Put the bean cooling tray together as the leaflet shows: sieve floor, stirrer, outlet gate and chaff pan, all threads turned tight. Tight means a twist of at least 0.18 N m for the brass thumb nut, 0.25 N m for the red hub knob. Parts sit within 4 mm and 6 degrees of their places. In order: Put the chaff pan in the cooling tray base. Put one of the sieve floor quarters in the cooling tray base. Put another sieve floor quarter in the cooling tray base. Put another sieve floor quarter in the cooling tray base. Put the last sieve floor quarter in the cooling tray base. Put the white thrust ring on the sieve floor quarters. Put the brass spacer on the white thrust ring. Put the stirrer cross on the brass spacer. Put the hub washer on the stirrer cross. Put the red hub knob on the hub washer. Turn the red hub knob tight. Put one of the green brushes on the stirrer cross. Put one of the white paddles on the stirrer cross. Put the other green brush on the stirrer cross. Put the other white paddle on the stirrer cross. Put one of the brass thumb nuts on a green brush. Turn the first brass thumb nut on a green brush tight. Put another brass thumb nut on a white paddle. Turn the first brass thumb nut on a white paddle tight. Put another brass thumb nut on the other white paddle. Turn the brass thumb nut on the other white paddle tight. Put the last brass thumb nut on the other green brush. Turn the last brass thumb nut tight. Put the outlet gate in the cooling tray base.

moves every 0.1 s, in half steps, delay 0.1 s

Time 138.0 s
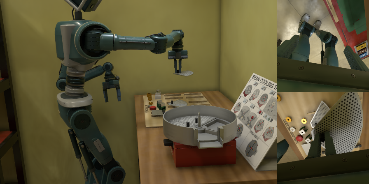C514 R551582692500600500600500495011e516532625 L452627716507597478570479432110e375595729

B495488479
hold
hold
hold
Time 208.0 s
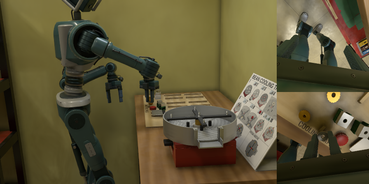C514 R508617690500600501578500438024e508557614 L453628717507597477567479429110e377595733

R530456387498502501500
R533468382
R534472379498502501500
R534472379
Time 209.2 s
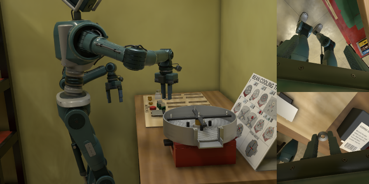C514 R529597615500600500576500435024e486535553 L453628717507597477567479429110e377595733

R534472379500502500500
R534472379500502500500
R534472379
R533472382498502501500
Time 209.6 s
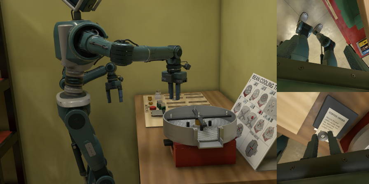C514 R536591590500600500575500434024e475530545 L453628717507597477567479429110e377595733

R532470380
R532470380500502500500
R532472380500502500500
R533474382
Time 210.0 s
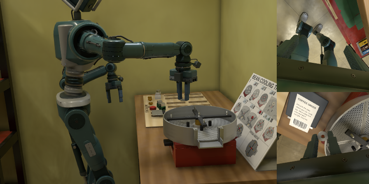C514 R543585564500600501574501433024e471527543 L453627717507597477567479429110e377595733

R531476384498502501500
R530486391
R528502403e524500512
R519524434
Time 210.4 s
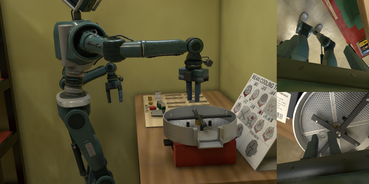C514 R549582543499600501573501432024e475527544 L453627717507597477567479429110e377595733

R512534465
R504528488
hold
hold
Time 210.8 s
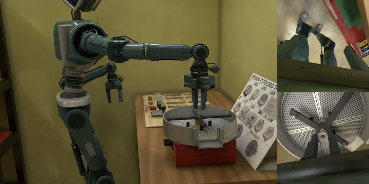C514 R551587536499600500574500432024e476528545 L453628717507597477567479429110e377595733

hold
R502502499
R502504499500502500500
R500508500501502497500
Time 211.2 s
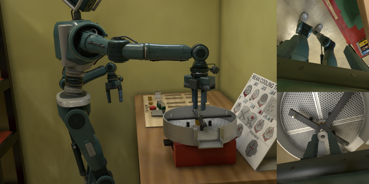C514 R551588536499600500573500432024e476528546 L453628717507597477567479429110e377595733

R501510502
R500512500
R500512500
R500512500
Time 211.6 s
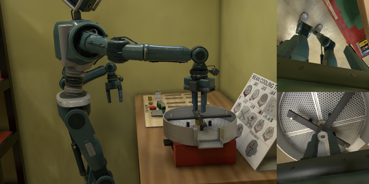C514 R551590536500600500573500432024e476529545 L453628717507597477567479429110e377595733

R500510500
R500510500
R500512500
R500512500
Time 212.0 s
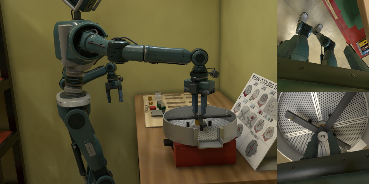C514 R551592536501600500573500432024e476529545 L453628717507597477567479429110e377595733

R500512500
R500510500
hold
hold
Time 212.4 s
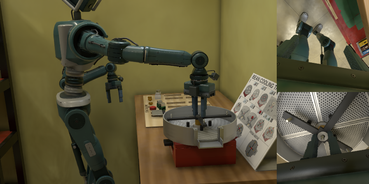C514 R551594536501600500573500432024e476529546 L453628717507597477567479429110e377595733

R500502500500500500510
hold
hold
hold
hold
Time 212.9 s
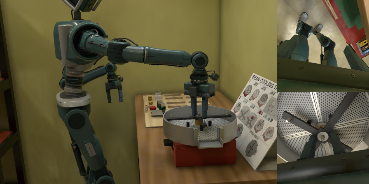C514 R551594536501600500573500432034e476529546 L453628717507597477567479429110e377595733

hold
R498480501
R497458510
R488448541500502500500
R477456578500502500503
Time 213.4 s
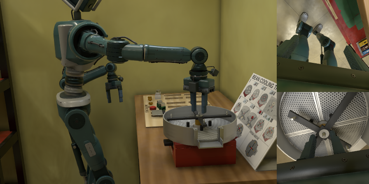C514 R550587540501600500573500431034e474528544 L453628717507597477567479429110e377595733

R470474604500502500500
R469494618501502502500
R468508620501502502500
R467512623501502502505
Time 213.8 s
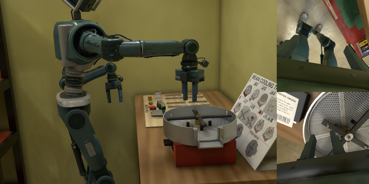C514 R543585563500600500572499430035e471526542 L453628717507597477567479429110e377595733

R465512624
R466512625502502499500
R469512622
R468514620501502502500
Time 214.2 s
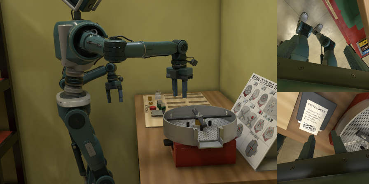C514 R536587589501600500571499429039e475529545 L453628717507597477567479429110e377595733

R466516621501502502500e549518532
R466518621500502500503e554518539
R468520620502502499500
R466522621503502501504
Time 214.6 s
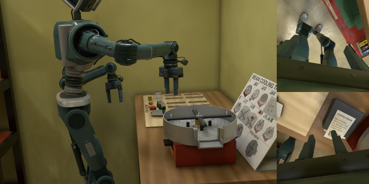C514 R529591614500600500570499428042e486533552 L453628717507597477567479429110e377595733

R467524618
R467526618500502500500
R467528618
R467528618500502500500
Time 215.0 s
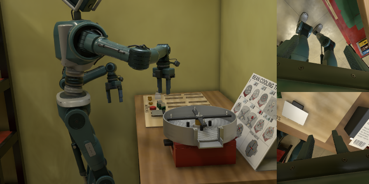C514 R521597642500600500569500427044e498541568 L453628717507597477567479429110e377595733

R469530618e548532595
R469530618500502500503e542528601
R469530616502502499500
R469532611502502499504
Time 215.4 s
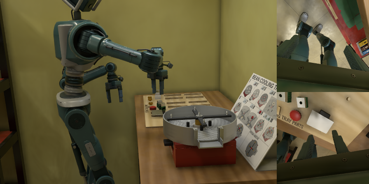C514 R514603667500600500567500426048e507548589 L453628717507597477567479429110e377595733

R473540599
R477548582500502500500
R486550551
R491548527
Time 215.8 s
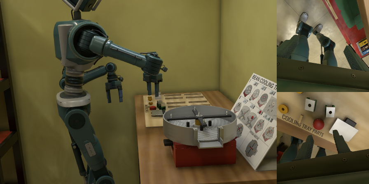C514 R510613682500600499567500425048e508554606 L453628717507597477567479429110e377595733

R497530510
hold
hold
hold
R501520497
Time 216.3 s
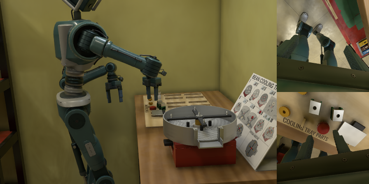C514 R510615682500600500567500425048e508556607 L453628717507597477567479429110e377595733

R501540497
R499550498
R500548500
R500546500
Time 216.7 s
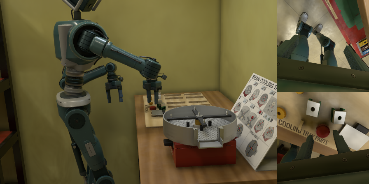C514 R510623682500600500567500425048e506560607 L453628717507597477567479429110e377595733

R500538500
R498522501
R500508500
hold
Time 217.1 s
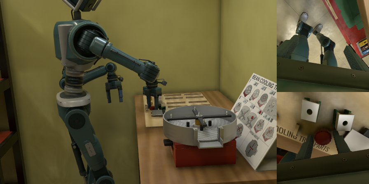C514 R510630682500600500567500425048e505562608 L453628717507597477567479429110e377595733

R500500500500500500478
hold
hold
hold
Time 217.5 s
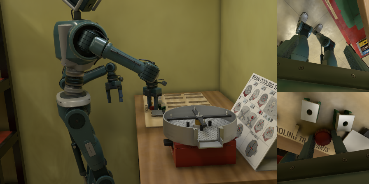C514 R510630682500600500566500425037e505562608 L453628717507597477567479429110e377595733

hold
hold
R501478497500496500500
R503454492500492500500
R510432466500478500500
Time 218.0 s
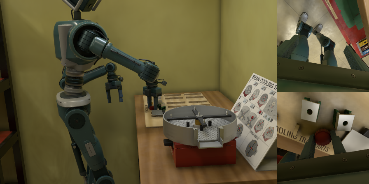C514 R510627682500600500568500427036e506560607 L453628717507597477567479429110e377595733

R518424437500466500500
R527428410500462500500
R529438394498462501500
R530448387499462503500
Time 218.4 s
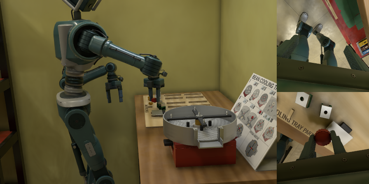C514 R514612667501600500583500444036e507550589 L453628717507597477567479429110e377595733

R531450384499462503500
R531452384500462500500
R533452383500462500500
R533454383498462501500
